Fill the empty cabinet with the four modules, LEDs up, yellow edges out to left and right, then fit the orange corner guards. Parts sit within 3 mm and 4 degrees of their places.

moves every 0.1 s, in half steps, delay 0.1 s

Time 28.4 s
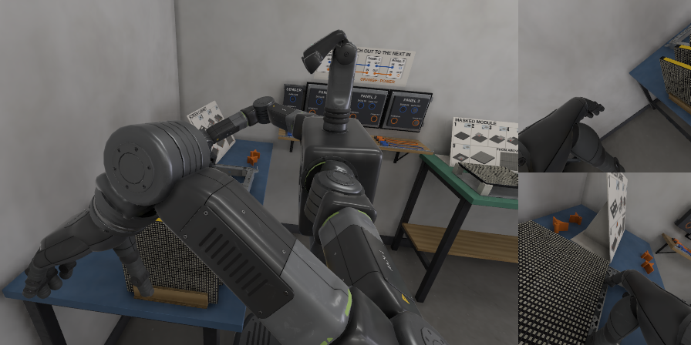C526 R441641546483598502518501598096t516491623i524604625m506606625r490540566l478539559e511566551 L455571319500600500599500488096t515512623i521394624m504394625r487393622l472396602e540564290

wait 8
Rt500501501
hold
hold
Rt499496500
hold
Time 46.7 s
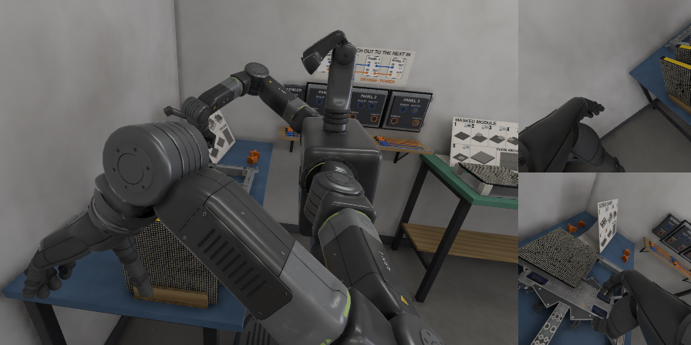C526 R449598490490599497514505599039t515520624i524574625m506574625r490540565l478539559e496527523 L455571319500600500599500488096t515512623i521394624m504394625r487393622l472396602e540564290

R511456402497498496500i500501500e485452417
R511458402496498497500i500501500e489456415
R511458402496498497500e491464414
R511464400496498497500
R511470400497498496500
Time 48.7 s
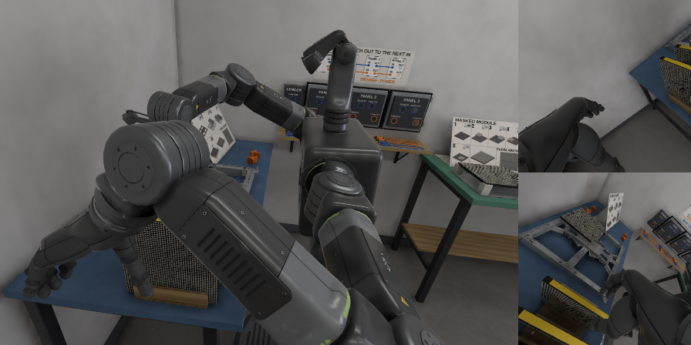C526 R457585416499599489509511599042t515519624i524575625m506575625r490540566l478539559e484529467 L455571319500600500599500488096t515512623i521394624m504394625r487393622l472396602e540564290

R503544504e486530502
R502548502e482542502
R500546502
R500536502
R502524502
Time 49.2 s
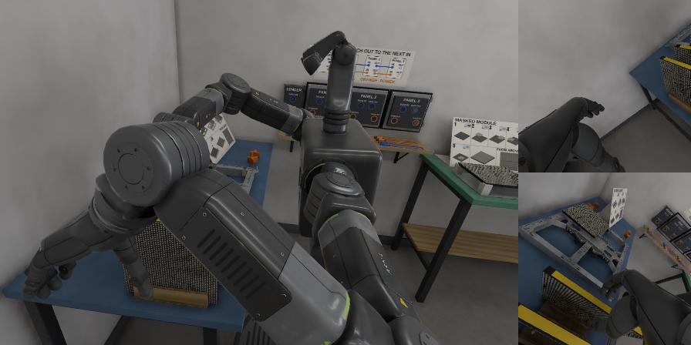C526 R457596416499599489509511599042t515519624i524575625m506575625r490540566l478539559e481537467 L455571319500600500599500488096t515512623i521394624m504394625r487393622l472396602e539564290

R502512502
hold
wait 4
R503496504
hold
hold
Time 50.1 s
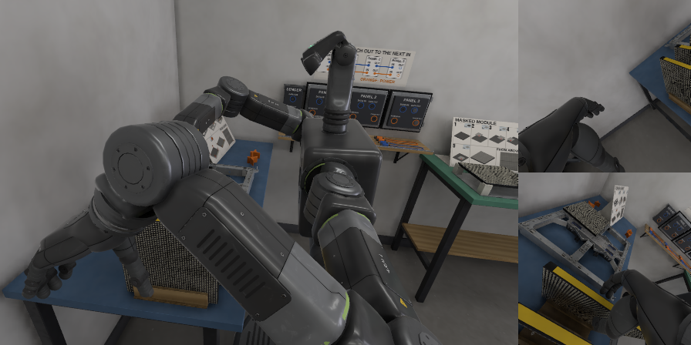C526 R457599416499599489509511599042t515519624i524575625m506575625r490540566l478539559e481537468 L455571319500600500599500488096t515512623i521394624m504394625r487393622l472396602e539564290

R500498502
hold
Rt500505500i500496500m500496500
hold
Rt500505500i500496500m500496500
Rt500504500i500496500m500496500
Rt500504500i500496500m500496500
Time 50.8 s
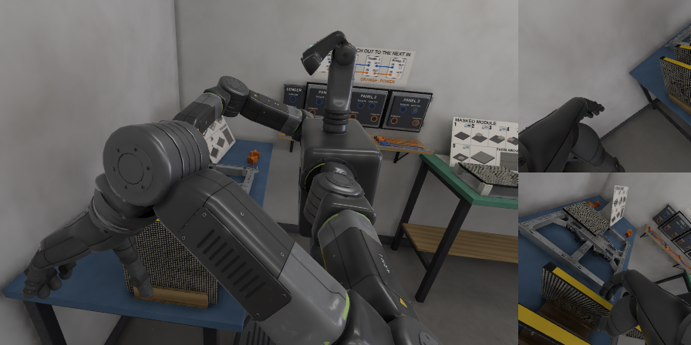C526 R457598416499599489509511599032t515524624i524571625m506571625r490540566l478539559e481537467 L455571319500600500599500488096t515512623i521394624m504394625r487393622l472396602e539564290

Rt500504500i500496500m500496500
Rt500504500i500496500m500496500
Rt500504500i500496500m500496500
Rt500504500i500496500m500496500
Rt500504500i500496500m500496500
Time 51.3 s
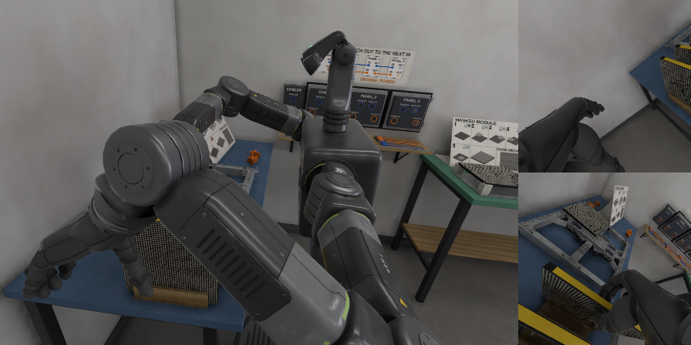C526 R457598416499599489509511599020t515530625i524564625m506564625r490540566l478539559e481537467 L455571319500600500599500488096t515512623i521394624m504394625r487393622l472396602e539564290

Rt500505500i500496500m500496500
Rt500505500i500496500m500496500
Rt500500499i500495500m500498500
Rt500507498i500498499m500498499r500500499
Rt502520493i499493497m500493496r500500497l501500498
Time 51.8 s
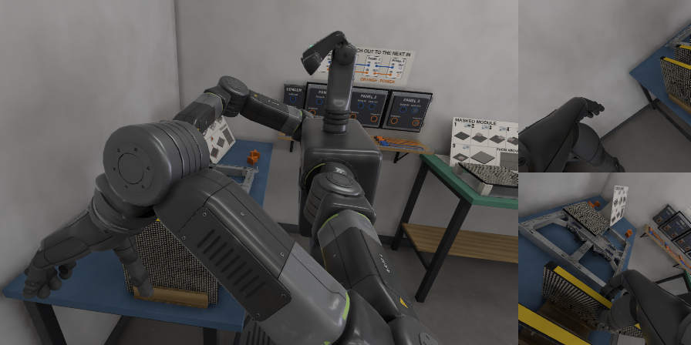C526 R457598416499599489509511599013t515531625i524559626m506560625r490540566l478539559e481537467 L455571319500600500599500488096t515512623i521394624m504394625r487393622l472396602e539564290

Rt503531487i498489495m500488494
R500494502t504531486i497486494m499487493r500500497l501500497
R500484502m499486494r500500497
R500466502498500500500i497485494m499486493r500500497l500500498
R502442502r500500497l500500498
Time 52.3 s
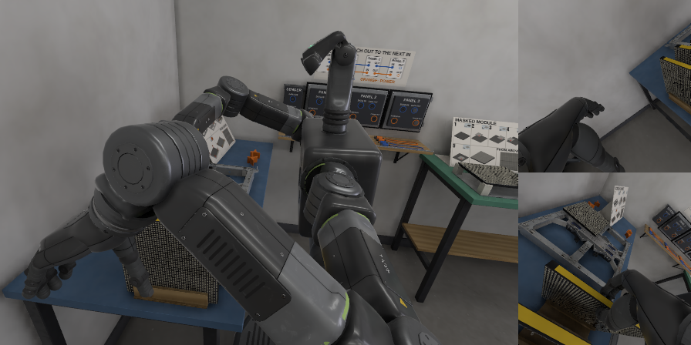C526 R457597416499599490509511599010t515535624i523560625m506560625r490540562l479539556e481536468 L455571319500600500599500488096t515512623i521394624m504394625r487393622l472396602e539564290

R503420508r500500497l500500498
R504408514498500500500e527442502
R506416531494500501500r500501497l500501498e528436525
R507434556490500501500e518450558
R509460584488500500500e511468593
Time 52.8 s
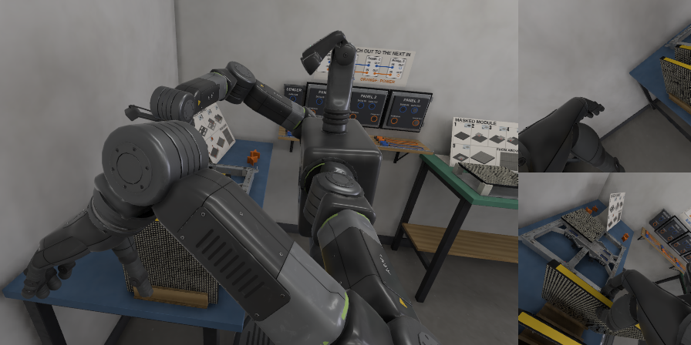C526 R457578420498599486509514599010t515535624i523560625m506560625r490541558l479540553e486524475 L455571319500600500599500488096t515512623i521394624m504394625r487393622l472396602e539564290

R510478606484500500500t503528487r499501499l500501499e524460616
R511492616482500502500e543452623
R514494617482500502500e549464623
R515494615482500500500r500502499l500501499e554476618
R513494615482500500500e559492621
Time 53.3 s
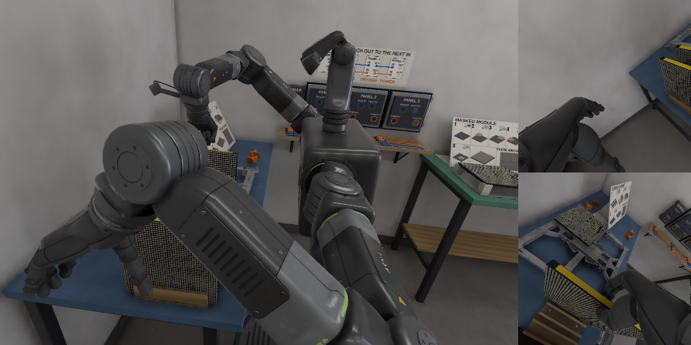C526 R460575447497596472509528596010t515535624i523560625m506560625r490542556l478541552e497515507 L455571319500600500599500488096t515512623i521394624m504394625r487393622l472396602e540564290

R513494615482500500500e559512621
R514496617480500501500e558530619
R512494619480500501500e566540618
R514496617482500500500e569546606
R513498615482500500500e571552593
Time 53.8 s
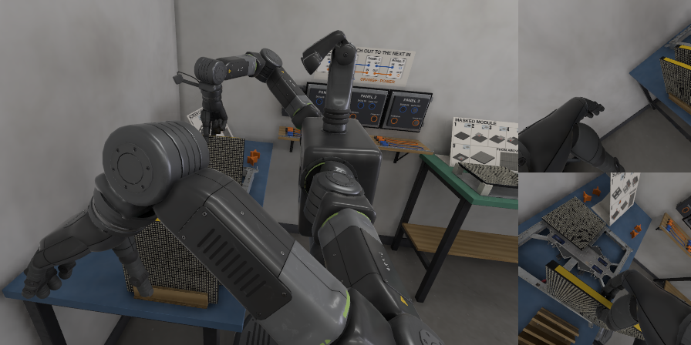C526 R463575476496589456508545589010t515535624i523560625m506560624r490543556l478542551e513523538 L455571319500600500599500488096t515512623i521394624m504394625r487393622l472396602e540564290

R513502615482500502500e576558585
R513508613482500502500e577562574
R513516613482500500500e575564565
R511520612480500501500e570566553
R511524612480500503500e568564543
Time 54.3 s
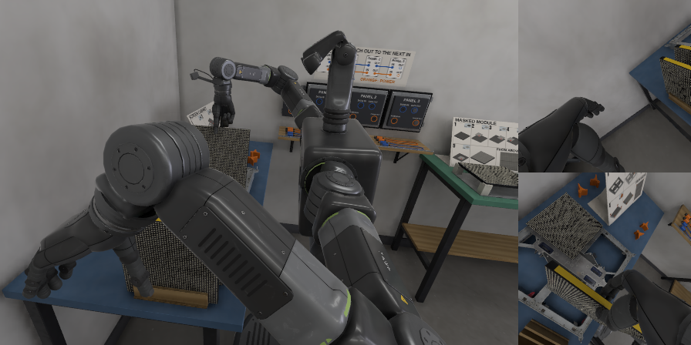C526 R467578505495581442507558581010t515535624i523560625m506560624r490543556l478542551e533539557 L455571319500600500599500488096t515512623i521394624m504394625r487393622l472396602e540564290

R513524611480502503500
R513524613480502501500
R511524610482500500500
R511524610482500502500
R510524606482500502500
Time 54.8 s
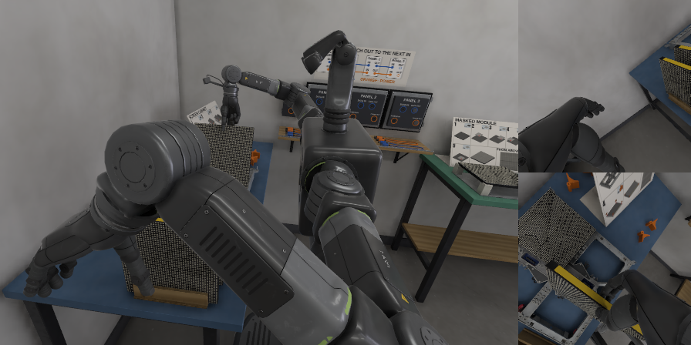C526 R470585534494570429507571570011t515534624i523560625m506560624r490543556l478542551e547553563 L456571320500600500599500488096t515512623i521394624m504394625r487393622l472396602e540564290

R512524601482500502500
R509518582484500502500
R506510560488500502500t503530487i499486495m499487495
R503504534492500501500
hold
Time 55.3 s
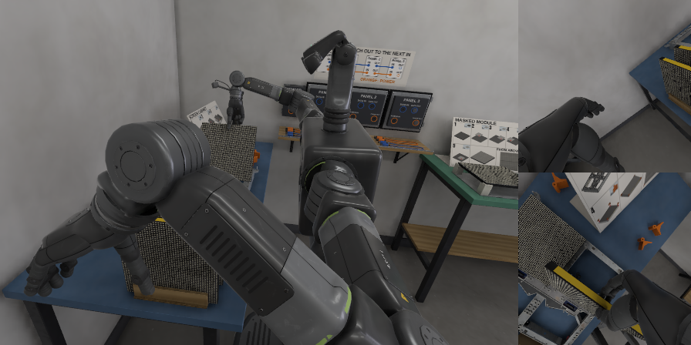C526 R472590556493561421505580560011t515534624i524559625m506560624r490543556l478542551e550557564 L456571320500600500599500488096t515512623i521394624m504394625r487393622l472396602e540564290

hold
hold
hold
hold
hold
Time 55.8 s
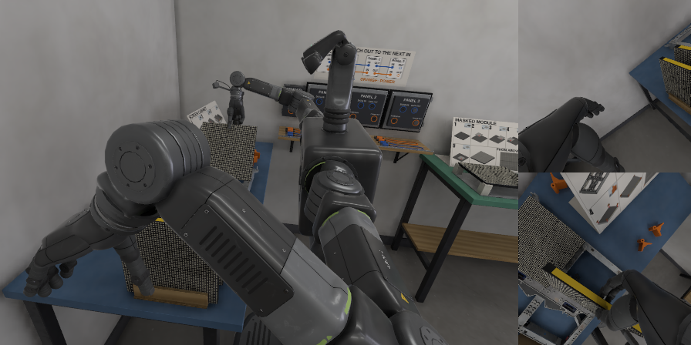C526 R472590556493560421505580560011t515534624i524559625m505560624r490543556l478542551e550557564 L455571320500600500599500488096t515512623i521394624m504394625r487393622l472396602e540564290

R497494496496500501500
hold
hold
R500496498
hold
hold
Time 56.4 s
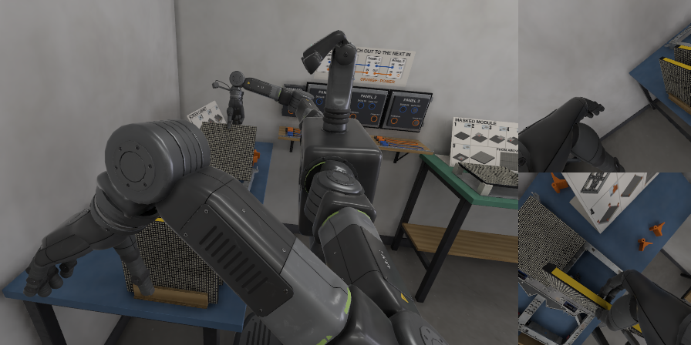C526 R472590556492560420505580560011t515534624i524559625m505560624r490543556l478542551e550557564 L455571320500600500599500488096t515512623i521394624m504394625r487393622l472396602e540564290

R502502500
R502512502498500498500
R504524503
R503530506498498498500
R504534512
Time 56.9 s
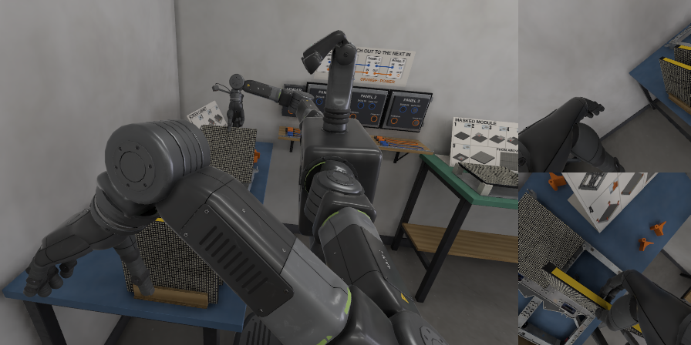C526 R473595556494560420506580560011t515534624i524559625m505560624r490543556l478542551e551559564 L455571320500600500599500488096t515512623i521394624m504394625r487393622l472396602e540564290

R503534520496500499500
R504542532494500499500
R505554540494500499500t504531486e496504499
R504570546492500499500e492504497
R502580548492500501500e484506498
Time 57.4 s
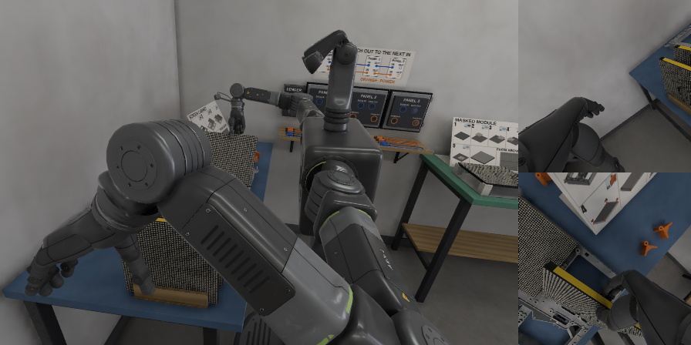C526 R474607566494556418506583556010t515535624i524559625m505560625r490543556l478542551e550560564 L456571320500600500599500488096t515512623i521394624m504394625r487393622l472396602e540563290

R504588546492500499500e475508497
R505586538492500499500t503528488i496485494m500485493e467508496
R504578532492500501500e463514495
R503572526494500501500t503525489i497482493m499482491e467522494
R502558518e477522495 Le500498498
